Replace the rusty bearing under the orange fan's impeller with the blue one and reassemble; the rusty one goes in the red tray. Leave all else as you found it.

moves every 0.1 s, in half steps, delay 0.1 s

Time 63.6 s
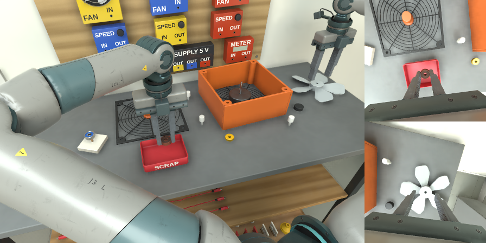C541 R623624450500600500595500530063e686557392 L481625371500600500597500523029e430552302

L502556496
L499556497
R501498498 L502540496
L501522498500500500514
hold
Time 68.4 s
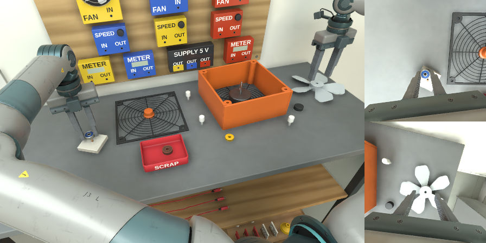C541 R623624449500600500595500530063e686557392 L417632387500600500592500539031e424568301

L558434518e520462523
L597434531500502500500e526456538
L623442540e532454547
L635452543500504500500e537456556
L641460544
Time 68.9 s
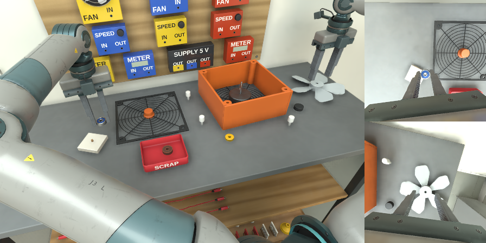C541 R623624449500600500595500530063e686557392 L431621392500600500592500539031e427561306

L643466545500504500500
L645470546
L645472546501504498500e554462574
L647472547e559462574
L647474547501504498500e566462578
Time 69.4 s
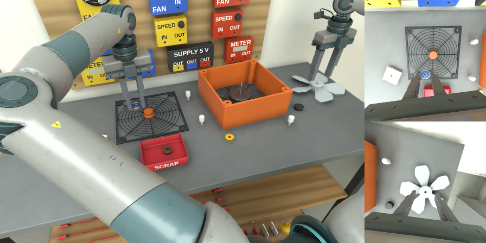C541 R623624449500600500595500530063e686557392 L459615401499600500593501536031e436554318

L645476546e570466580
L645478546500504500500e576470581
L645478546e582472582
L645478546501504498500e587476582
L647480547e592478580
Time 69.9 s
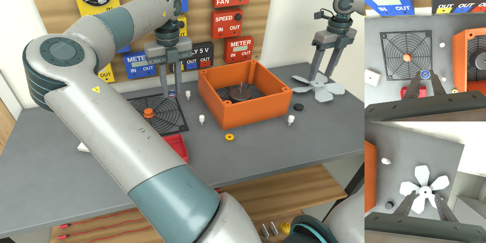C541 R623624449500600500595500530063e686557392 L488610411499600500594501534031e450546332

L647480547501504498500e596482580
L644482548e604484579
L644484548e607488576
L645486546500504500500e613496575
L645488546e617500570
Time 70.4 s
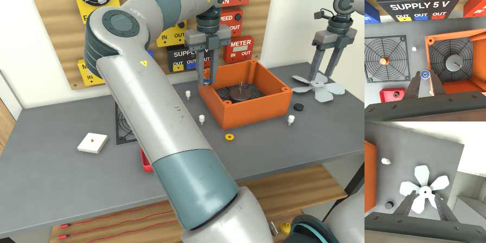C541 R623624450500600500595500530063e686557392 L519607422500600499595501532031e473541350

L645490546e621504566
L630494541503502499500e613508559
L606500533503502499500e594512545
L571504523e564512532
L539504511501502498500
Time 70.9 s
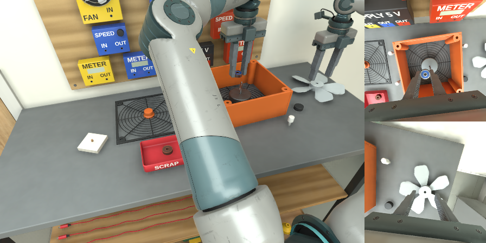C541 R624624450500600500595500530063e686557392 L542606429499600500595501531031e491541360

hold
hold
hold
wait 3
L497496496
L496496496
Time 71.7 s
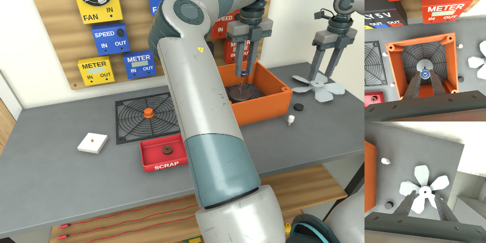C541 R623624450500600500595500530063e686557392 L546607431500600500595500530031e495542362

hold
L497498496
hold
hold
L499510497
L499522497
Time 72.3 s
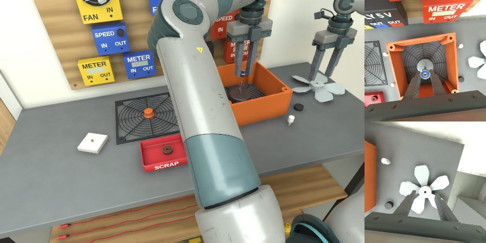C541 R623624450500600500595500530063e686557392 L546607430500600500595500530031e495542362

L499530497
L499532497
L497528496
L497524496
L497516496
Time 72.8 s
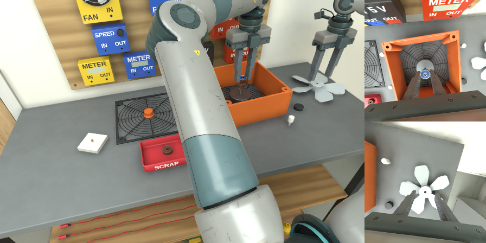C541 R623624450500600500595500530063e686557392 L545612430500600500595500530031e494544362

hold
hold
hold
L499514497
L499530497
L499544497
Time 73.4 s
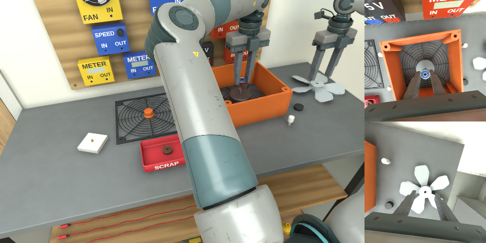C541 R624624449500600500595500530063e686557392 L545615430500600500595500530031e493546363

L499548497
L498546499e498520508
L499538497
L499532497
L499534497
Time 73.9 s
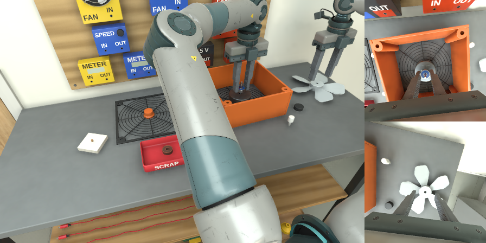C541 R623624450500600500595500530063e686557392 L545623430500600500595500530031e492548364

L499540497
L499542497
L499532497
hold
hold
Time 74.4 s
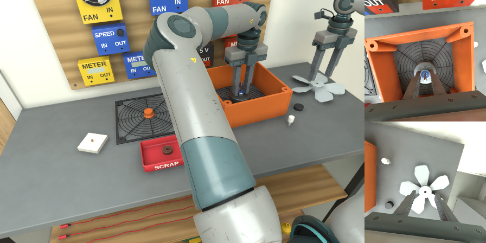C541 R623624449500600500595500530063e686557392 L545626430500600500595500530031e491550365

hold
L499508497
L499496497
L499492497
hold
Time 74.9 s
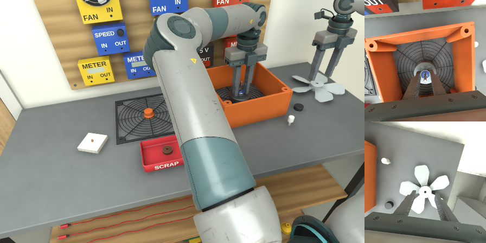C541 R623624449500600500595500530063e686557392 L545626430500600500595500530031e491550365

hold
hold
hold
hold
R499514497 L499496497
R499530497 L499498497502500501515
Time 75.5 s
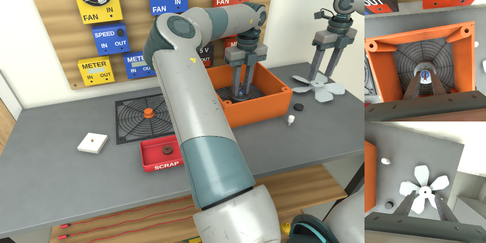C541 R623624450500600500595500530063e687557392 L545626430500600500595500530031e491550365

R501542498
R501544498e501518507 L499498497
R500532500 L498488499
R498520499500500500460 L498472499
R499506497500500500460 L499444497
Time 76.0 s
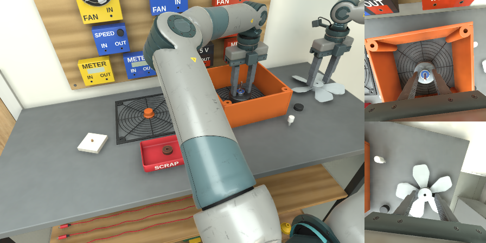C541 R624631450500600500595500530060e687560393 L545625431499600500595501530046e491550365

R499498497500500500460 L499422497
R497482496500500500490 L499412497
R497460496500500500490 L496412494e518466487
R487424495502500501490 L490420475e500464478
R475396492 L483426449500500500497e478456464
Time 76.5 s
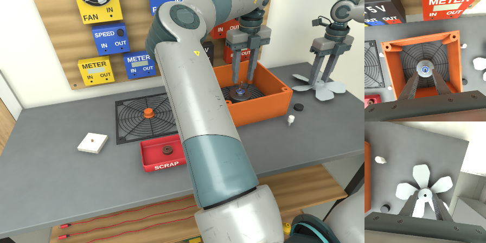C541 R623627450500600500595500530047e687558392 L545609430499600500595500530046e493543361

R452384485 L471438416e447454449
R428386479 L463452392e426454434
R405402475 L457472376e412462426
R389420471 L455490368e408472425
R378438467 L456514366498500499500e407484426
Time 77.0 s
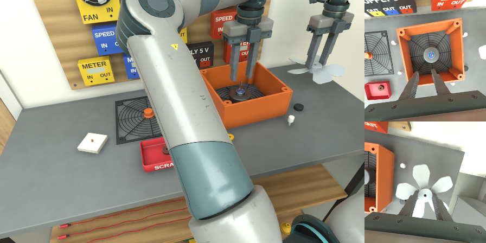C541 R609607446500600500595500530047e675547392 L539601410499600501595500530043e479534348

R370454466 L457534368e411494433
R366466464 L460560379e418508445
R362476462 L465584395e429522460
R361484464 L473604419e444536483
R361492464 L481614439e458542499
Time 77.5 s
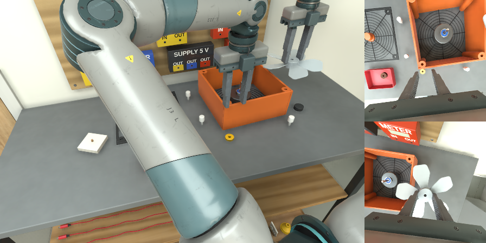C541 R586601440500600500595500530047e660542394 L532611390500600501595500530043e466533338

R363498465 L489602463
R364502463 L496582478
R364506463e379502500 L499550488
R370508464e381506496
R390510469e397508495
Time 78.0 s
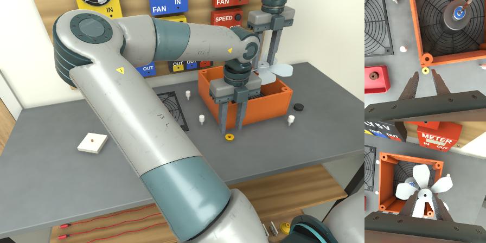C541 R559601434500600500595500530047e637540395 L530628384500600500595500530043e460540339

R418508477e421510496
R452506485
R477502493
hold
hold
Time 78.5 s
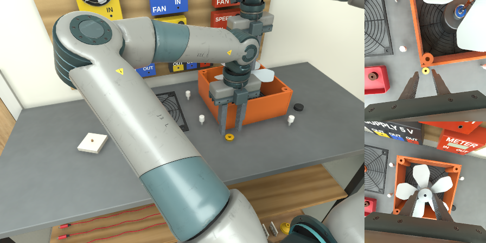C541 R545603430500600500595500530047e623541394 L530628384500600500595500530043e460540339

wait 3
L503498499
R504498500
L504500500
hold
hold
L501498498
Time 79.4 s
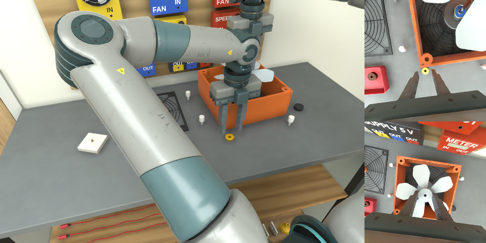C541 R545603431500600500595500530047e623541394 L530629384500600500595500530043e460540339

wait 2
R502510496
R501522498
R501530498
R501532498
R501528498
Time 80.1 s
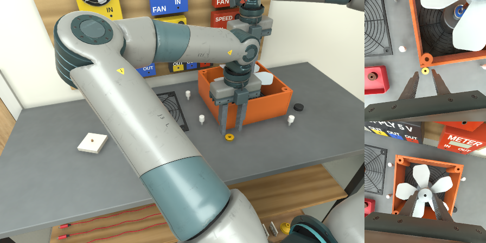C541 R545606431500600500595500530047e623542395 L530628384500600500595500530043e460540339

R504522497
R503514499
hold
R501502498
hold
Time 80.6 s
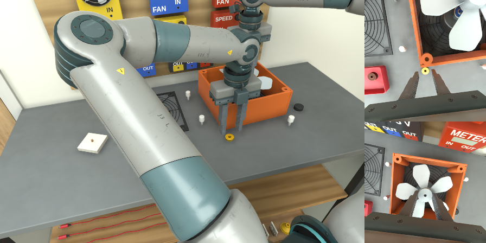C541 R545610431500600500595500530047e624544396 L530628384500600500595500530043e460540339

R501498498500500500500
hold
R503500499 L503500499
R503516499 L503514499
R504532497 L503528499
R504546497 L501542498
R501548498e499522511 L500544500e499520515
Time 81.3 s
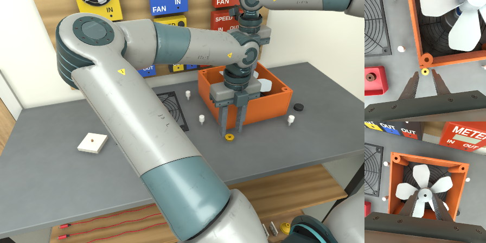C541 R545613431500600500595500530047e624545397 L530631384500600500595500530043e460541340

R501536498e496516507 L500532500
hold
hold
hold
hold
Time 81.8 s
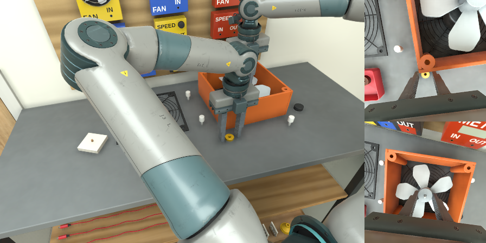C541 R545619431500600500595500530047e624547398 L530636384500600500595500530043e460543342

R501502498500500500516 L501500498500500500460
L501498498500500500460
L501498498500500500460
hold
R504496497 L503496499
R504482497 L503480499
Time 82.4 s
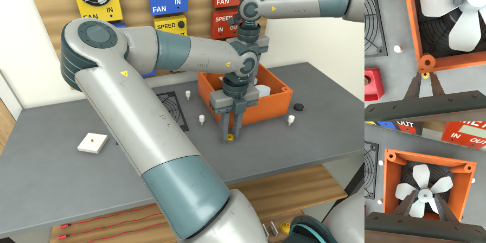C541 R545619431500600500595500530063e624548398 L530636384500600500595500530027e460544342

R503464499 L503458499
R501440498 L504422502
R504424496 L504394506e508458475
R527418491 L507374517e519452476
R555420485500500500486 L512366530e530452486
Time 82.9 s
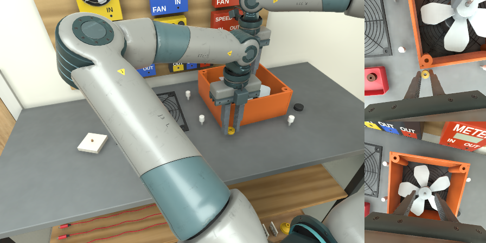C541 R546610430500600500595500530063e625543396 L530624385500600500595500530027e461538338

R591430479 L521374551e545460505
R619442473 L528386573e560470523
R637460468 L537412595e573484546
R645480465 L542438613e585498563
R646506464 L545470624e591516577
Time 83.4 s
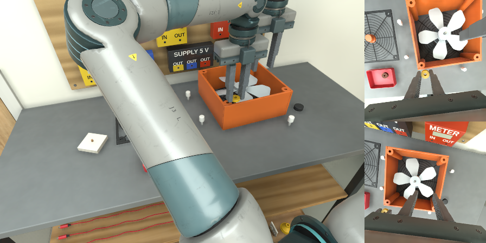C541 R562599427500600501595500530049e641537393 L534603395500600499595500530027e469532340

R641532465 L544498630e595530583
R628564468 L543522629e594544585
R608592472 L541536624e592552580
R581616476 L534540602
R556626481e556558513 L524536577
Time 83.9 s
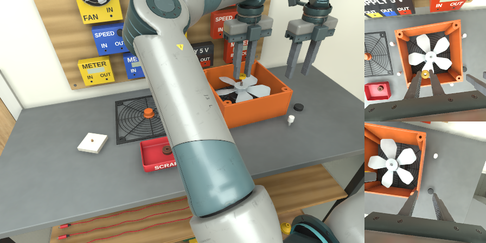C541 R590608420499600501596500530049e672542390 L543603423500600499595500530027e491539358

R533614488e532550516 L513524545
R516590490e514540516 L505512521
R505556494e504526513
hold
hold
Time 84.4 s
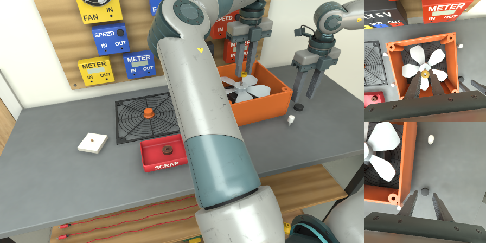C541 R596627419500600500595500530049e677549392 L546607430500600500595500530027e495542361

hold
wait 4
R496498498 L496498498
hold
hold
L497498496
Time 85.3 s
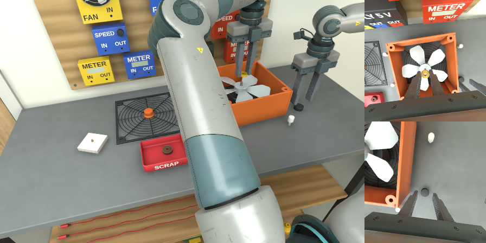C541 R596629419500600500595500530049e676549393 L545607431500600500595500530027e495542362

hold
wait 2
L499510497
L498522499
L498530499
L498532499
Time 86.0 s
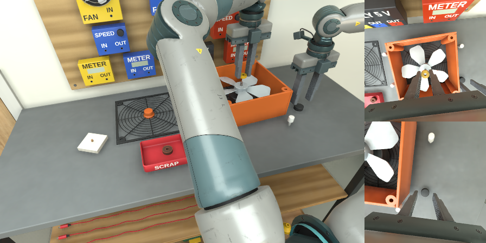C541 R596628419500600500595500530049e676549393 L545609430500600500595500530027e495543362

L499528497
R499496497 L499524497
L499516497
hold
hold
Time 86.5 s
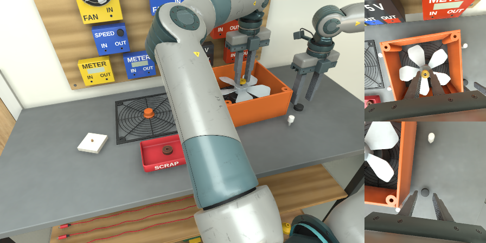C541 R596628419500600500595500530049e676549393 L545614431500600500595500530027e493545363

hold
hold
R498514499 L499508497
R498530499 L499518497
R499542497 L499520497
R499544497 L499512497500500500517
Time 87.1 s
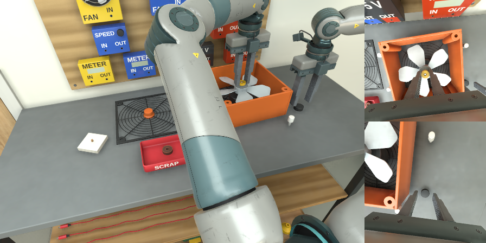C541 R596631419500600500596500530049e676550393 L545616431500600500595500530027e493546363

R499532497
hold
R497506496
R497502496500500500460
R499500497500500500460 L499486497
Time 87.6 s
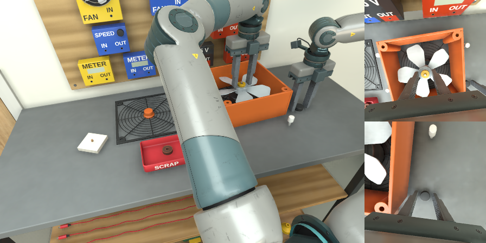C541 R596636419500600500595500530049e676553395 L545617431500600500595500530044e493547363

R499494497500500500460 L499470497
R499478497500500500490 L499448497
R498456499500500500490e495480493 L493436496e512476490
R494422499500500500490e491464487 L468440493e493476483
R487394500e482452482 L437452486500502500509
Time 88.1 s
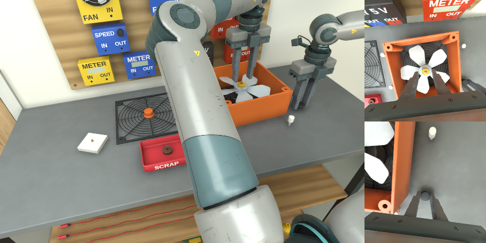C541 R596633419500600500596500530031e676552394 L545610431500600500595500530044e494544362

R472374502e469448482 L403472480
R456370507e448446487 L379488477501502498500
R433380513e424450495 L367500476500502500500
R412396519e403456502 L361508475500504500500
R390422523e380468511 L361514473
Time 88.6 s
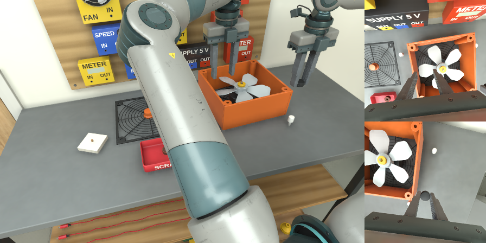C541 R587608421500600499595500530031e666540391 L522606427500600500596500528053e478542354

R375446526e367480516 L361518473
R366474526e359496518 L361522473500502500500
R362494529e354510518 L361524473500504500500
R365514528e355522517 L363528474
R372524527 L366530473
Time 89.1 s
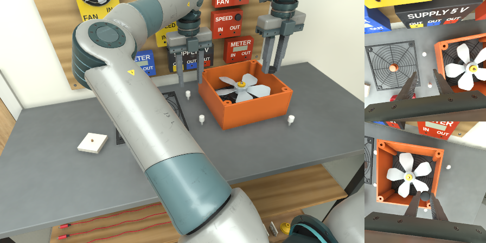C541 R564602426500600499595500530031e645538393 L498610423501600500596499526053e463545346

R393528522 L368536474499502502500
R419526518 L369540475499504502500
R453516510 L376550476e442544464
R478508504 L386556478e449542468
L412558483e462538477
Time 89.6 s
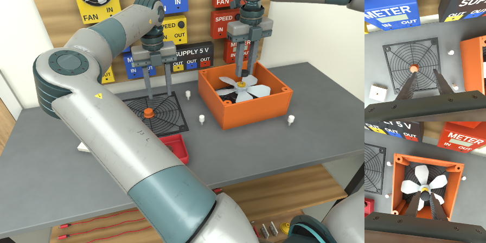C541 R545607430500600500595500530031e623543395 L469620418501600500597499524053e446554335

L442552486e473532487
L471536492
hold
hold
hold
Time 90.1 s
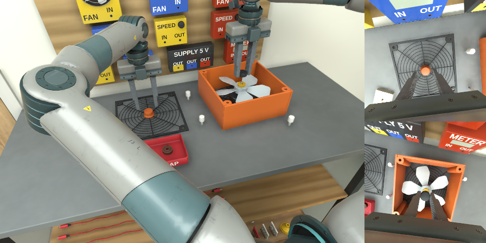C541 R545607430500600500595500530031e623543395 L461627416500600500597500524053e443558332

hold
hold
hold
R505500498 L504496500
R507500499 L506496501500502500500
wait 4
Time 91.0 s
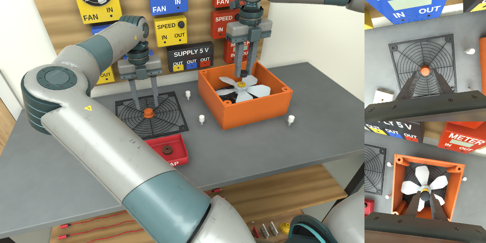C541 R545607431500600500595500530031e623543395 L462627416500600500597500523053e443558333

R501510498
R501522498
R503530499
R503530499
R504528497
R502522496
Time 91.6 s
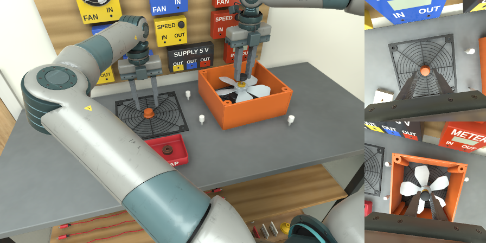C541 R545611431500600500596500530031e624545396 L462627416500600500597500523053e443558333

R502514496
R501508498
hold
hold
hold
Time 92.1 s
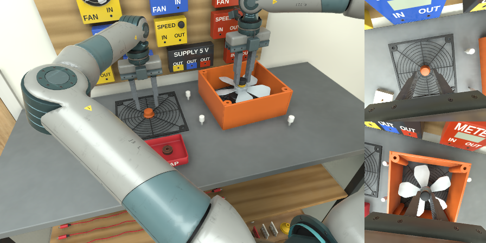C541 R545614431500600500595500530031e624546397 L462627416500600500597500523053e443558333

hold
R503506499
R504516497
R504524497
R504532497
R504534497
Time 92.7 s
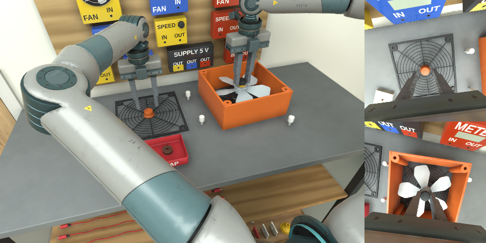C541 R545615431499600501596500530031e625546398 L462626416500600500597500523053e443558333

hold
hold
hold
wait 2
R504518497
R504508497e494502499
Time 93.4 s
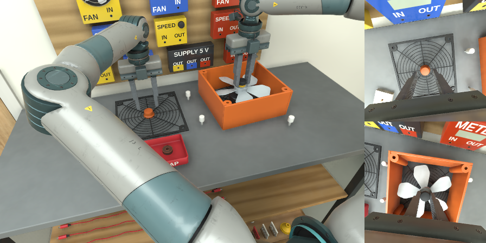C541 R545616431499600501596500530031e625547398 L462627416500600500597500523053e443558333

R504500497
R504494497
R504492497
hold
hold
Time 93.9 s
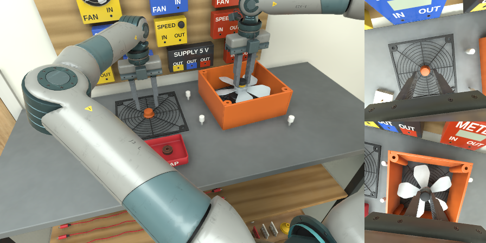C541 R545616431500600500596500530031e624546397 L462627416500600500597500523053e443558333

hold
R504494497 L502512496
R504498497501500498518 L502528496502498501500
L502542496
R503496499 L502546496
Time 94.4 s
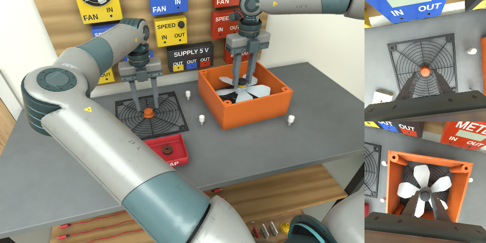C541 R545615430500600500595500530049e625546397 L462630416500600500597500524053e442560333

R503490499 L501534498500500500500
R503478499 L501520498500500500460
R501462498 L503506499500500500460
R505448494 L504496497500500500465
R522442478 L503480499
